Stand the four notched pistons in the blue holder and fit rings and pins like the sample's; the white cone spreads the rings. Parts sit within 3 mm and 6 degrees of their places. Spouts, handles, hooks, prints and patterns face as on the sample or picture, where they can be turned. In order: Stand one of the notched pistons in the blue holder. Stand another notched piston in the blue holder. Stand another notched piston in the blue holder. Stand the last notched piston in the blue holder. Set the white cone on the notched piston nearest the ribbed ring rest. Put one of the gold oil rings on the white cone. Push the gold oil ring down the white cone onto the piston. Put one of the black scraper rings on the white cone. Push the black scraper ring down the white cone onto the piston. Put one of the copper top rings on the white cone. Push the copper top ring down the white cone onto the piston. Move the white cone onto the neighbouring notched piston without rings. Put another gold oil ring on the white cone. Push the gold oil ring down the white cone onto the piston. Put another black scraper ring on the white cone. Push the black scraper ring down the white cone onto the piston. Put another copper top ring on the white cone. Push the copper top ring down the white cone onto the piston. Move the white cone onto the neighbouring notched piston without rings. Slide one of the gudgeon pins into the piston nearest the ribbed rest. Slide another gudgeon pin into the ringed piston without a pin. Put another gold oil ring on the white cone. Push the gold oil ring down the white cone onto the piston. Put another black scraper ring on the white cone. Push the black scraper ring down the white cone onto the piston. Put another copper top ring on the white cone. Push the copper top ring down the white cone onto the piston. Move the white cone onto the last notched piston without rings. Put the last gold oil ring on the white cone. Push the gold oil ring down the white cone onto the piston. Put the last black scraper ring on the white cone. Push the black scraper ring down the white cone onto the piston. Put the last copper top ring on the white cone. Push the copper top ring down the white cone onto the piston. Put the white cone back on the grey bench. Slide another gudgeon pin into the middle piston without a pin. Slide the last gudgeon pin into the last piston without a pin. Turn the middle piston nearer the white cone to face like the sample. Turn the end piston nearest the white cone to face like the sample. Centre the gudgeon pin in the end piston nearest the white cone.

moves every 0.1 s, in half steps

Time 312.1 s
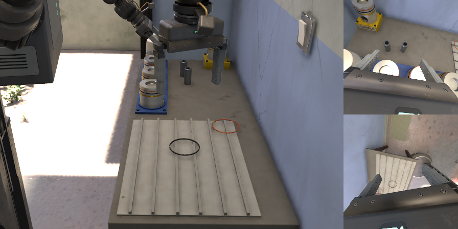C528 R509577418500600500410500457110e466498375 L494631656572569502498504400109e386554661

L516520386501524504500
L516522384501524504500
L516522386501524506500e547520500
L516522386501526506500
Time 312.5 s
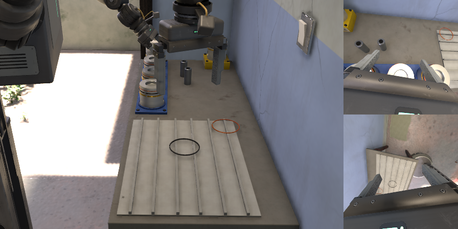C528 R509577418500600500410500457110e466498375 L497635631569571490481505402109e395559661

L516520386501526504500
L514524384501524504500
L516520384501524504500
L514520386501524506500
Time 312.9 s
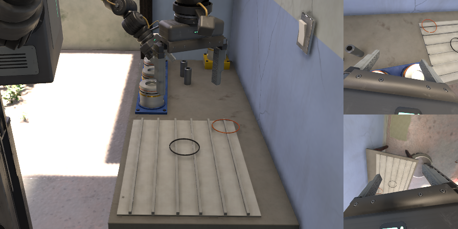C528 R509577418500600500410500457110e467498375 L501640607564574478463505407109e407565659

L514520386501526506500
L516520384501526506500
L514520386503524503500e585528467
L514520386503524503500e588528460
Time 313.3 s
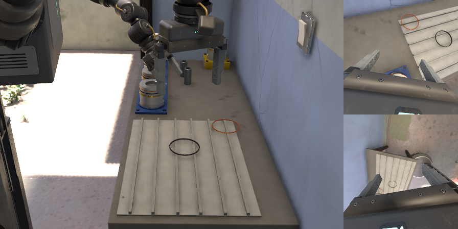C528 R509577418500600500410500457110e467498375 L504644582557576468446505416109e425573653

L514520386501524506500
L515522388501524506500
L515520388501524504500
L513520389501524504500
